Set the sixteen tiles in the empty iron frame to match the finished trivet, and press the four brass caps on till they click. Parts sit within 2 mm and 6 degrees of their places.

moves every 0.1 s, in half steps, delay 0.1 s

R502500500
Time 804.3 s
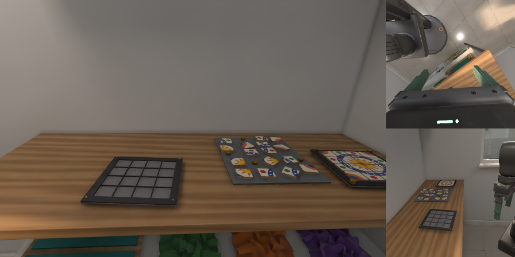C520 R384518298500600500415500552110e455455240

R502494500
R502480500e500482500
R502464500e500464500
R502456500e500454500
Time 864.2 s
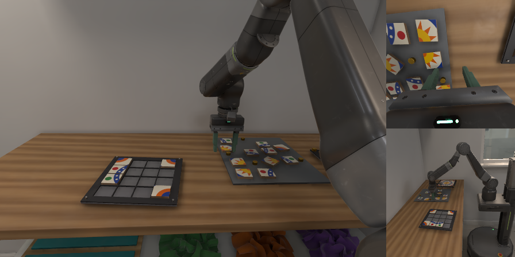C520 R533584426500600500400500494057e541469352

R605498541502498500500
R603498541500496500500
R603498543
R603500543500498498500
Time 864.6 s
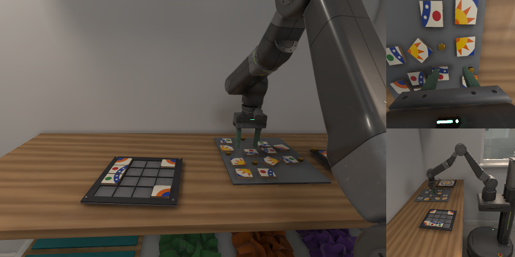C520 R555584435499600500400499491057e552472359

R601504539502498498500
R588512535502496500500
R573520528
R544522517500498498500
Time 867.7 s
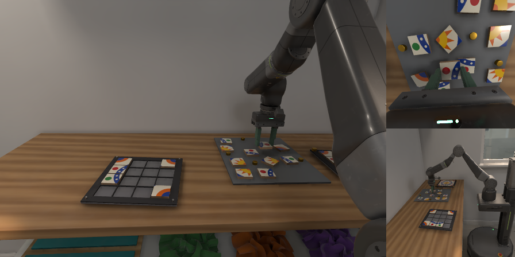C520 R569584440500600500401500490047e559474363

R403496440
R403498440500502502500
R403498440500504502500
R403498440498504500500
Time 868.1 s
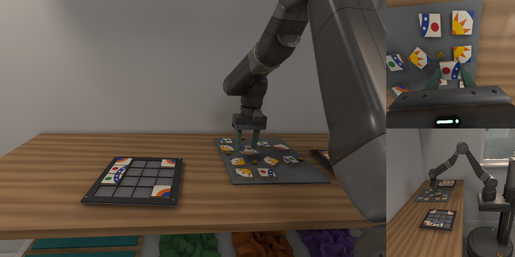C520 R548583427500600500400500492047e550468354

R401498440498504500500
R403500440
R403498440500502502500
R403498440500504502500
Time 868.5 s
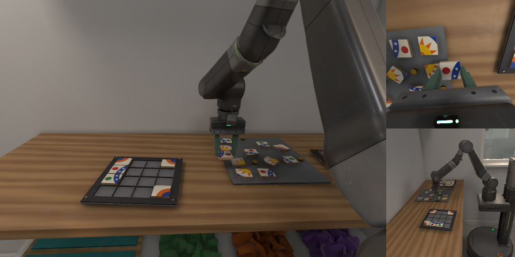C520 R527584415501600500400501495047e540465346

R403498440500504500500
R405498442500504500500
R405498442
R403500440500502502500
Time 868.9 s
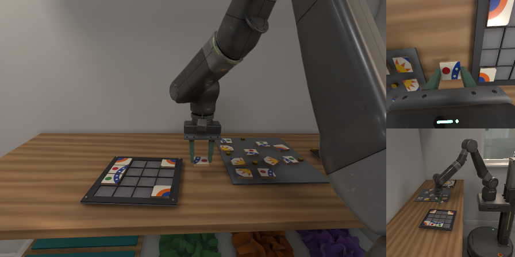C520 R506583403501600500400501498047e531463338

R405502442500504502500
R418508449
R433516457498504502500
R461520472
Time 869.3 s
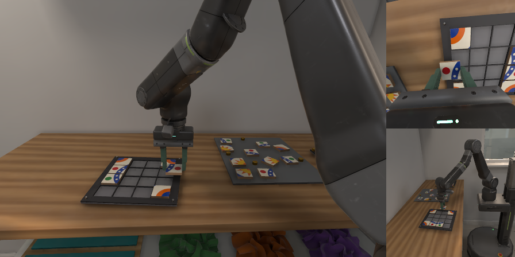C520 R486585391501600500400501500047e522464332

R485518488500502500500
R498510498
hold
hold
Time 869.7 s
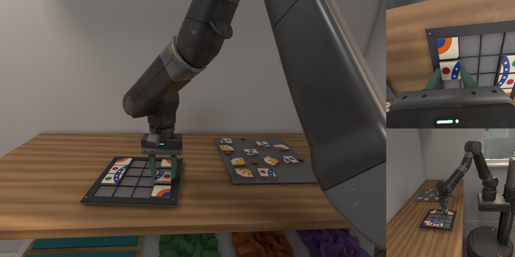C520 R480588387501600500400501502047e517466332

hold
hold
hold
R504498498
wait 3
R504506500
R504514500
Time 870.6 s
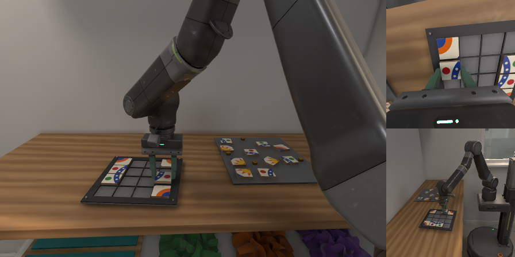C520 R480588387500600500400500502047e518466332

R502514500
R502510498
R502506498
hold
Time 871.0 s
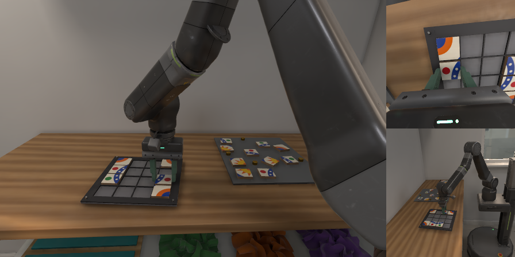C520 R480591388501600500400501502047e516467333

hold
R502498500500500500510
hold
hold
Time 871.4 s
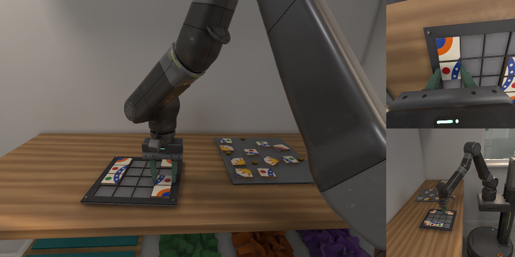C520 R480592388500600500400500501047e516468333

hold
R502498498
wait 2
R502484498
R508468499
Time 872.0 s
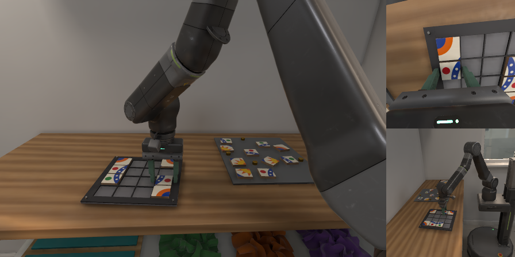C520 R480592388501600500400501502057e516468333

R535462506
R566470513
R591480520
R605490523
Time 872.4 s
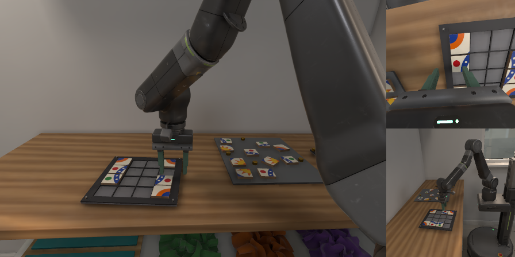C520 R490585390500600500400500502057e522463331

R611496522
R611498522
R611498524
R611498524
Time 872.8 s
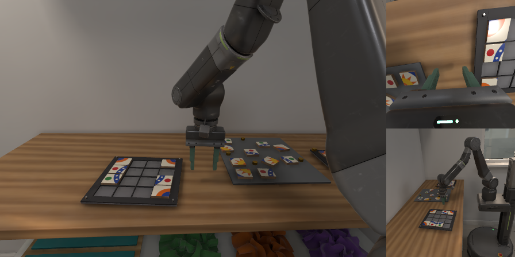C520 R513584395500600500400500501057e533460334

R611500524502500500500
R609504522
R597510520
R578518516
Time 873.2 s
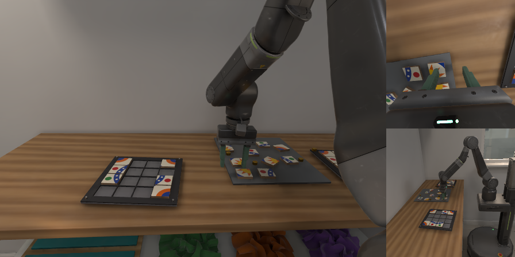C520 R536585400500600500400500501057e544458337

R547522509
R520520502
R504510498
R500502498500500500500
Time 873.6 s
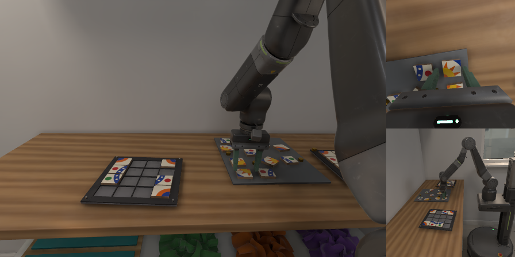C520 R545589402500600500400500501057e548460341

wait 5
R500500498
hold
hold
hold
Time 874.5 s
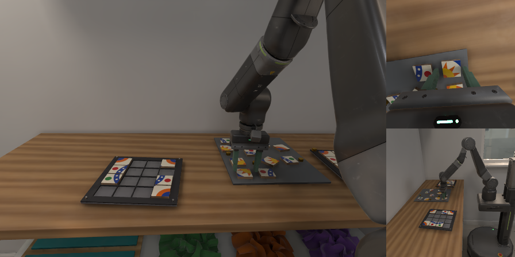C520 R544590402500600500400500501057e548460342

R498510498
R496520500500500500481
R496516500
hold
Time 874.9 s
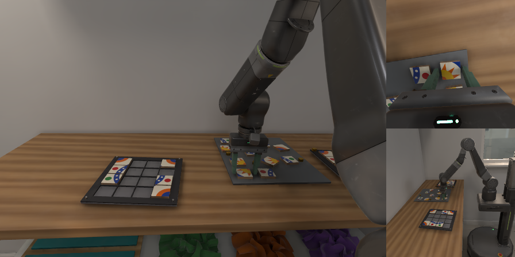C520 R544593402500600500400500501057e547462344

hold
hold
hold
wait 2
R502482498500498500500
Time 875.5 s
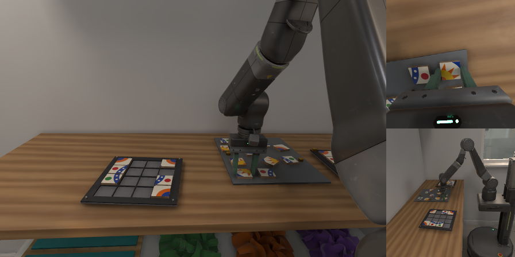C520 R544593402500600500400500501047e547462344

R498466496500496500500
R481460494500484500500
R463464490500470500500
R444474488500462500500
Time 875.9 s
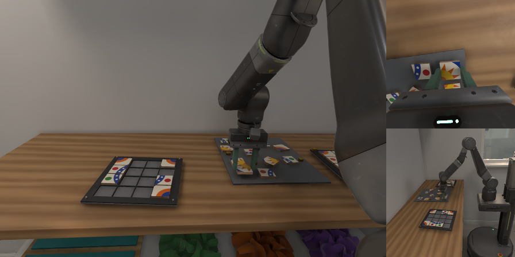C520 R542587402500600500400500496047e547460340

R430484485500460500500
R424492484500460500500
R424496482500462502500
R424498482500462502500
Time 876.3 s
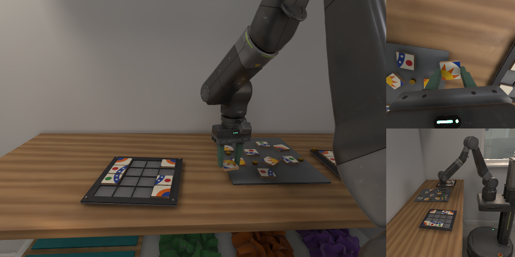C520 R528583399501600500405501468047e542458336

R424498484500462500500
R424498484500462500500
R424498484500462502500
R426498482500462502500
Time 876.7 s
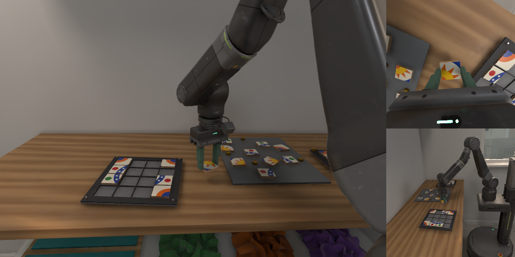C520 R511583396501600500418501442047e534460334

R426498484500462500500
R424500484500462500500
R424498484500462502500
R424498482500462502500
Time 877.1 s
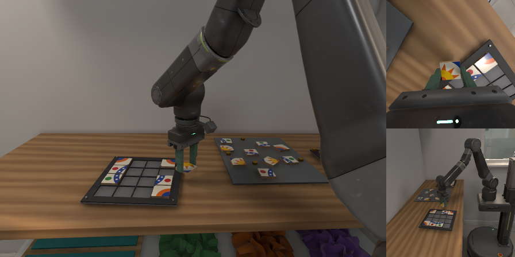C520 R495584393501600500438501422047e526462333

R426498482500460500500
R426502484500460500500
R428506486500462502500
R436512487500462502500
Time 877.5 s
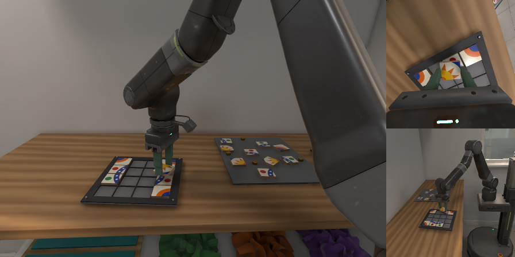C520 R478584390501600500463500407047e518465331

R451516489500462500500
R473518493500466500500
R492514497500470502500
R500506498500482502500
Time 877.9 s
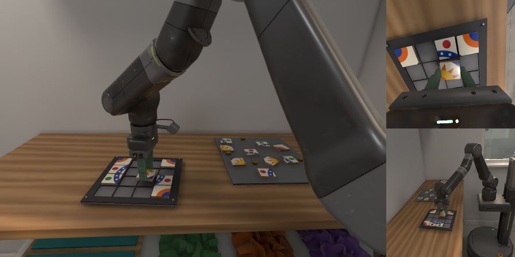C520 R467587388501600500490500401047e511470331

hold
hold
R502498498500500500500
hold
R504506498
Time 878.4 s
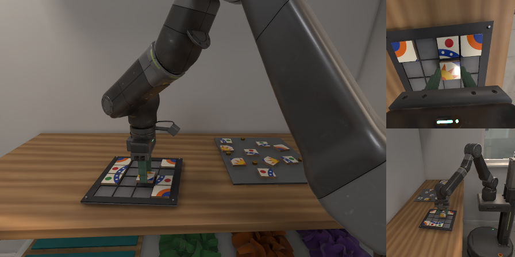C520 R467588388500600500498500400047e511470332

R504512498
R502514500
R502512500
hold
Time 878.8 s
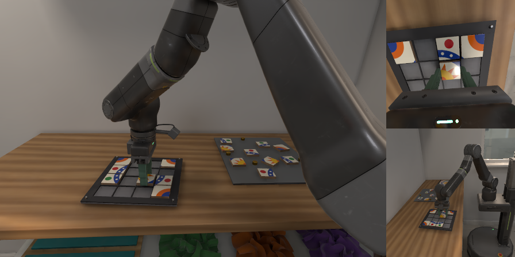C520 R467591388500600500498500400047e510471332

hold
hold
R500500498500498500510
hold
hold
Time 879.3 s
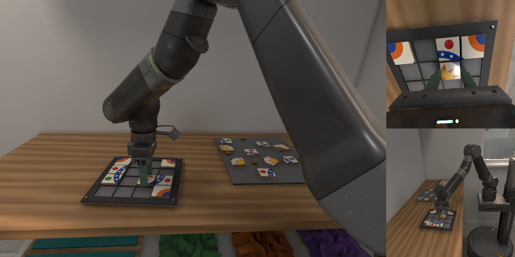C520 R467592388500600500498500400047e510472333

hold
hold
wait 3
R504496500
hold
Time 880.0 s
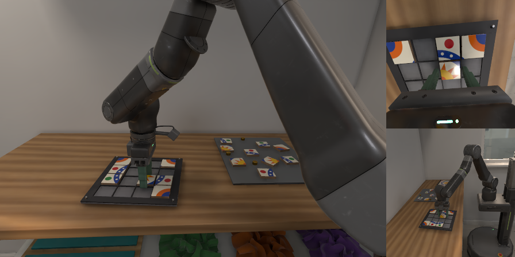C520 R467592388500600500499500400057e510472333

hold
hold
R504484498500502500500
R508468501
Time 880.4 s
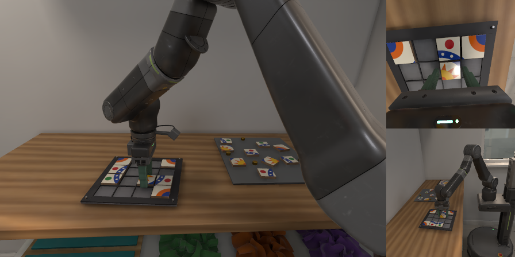C520 R467592388500600500499500400057e510472333

R533462508500508502500
R562470519500516500500
R588480529500520500500
R600490533500520500500
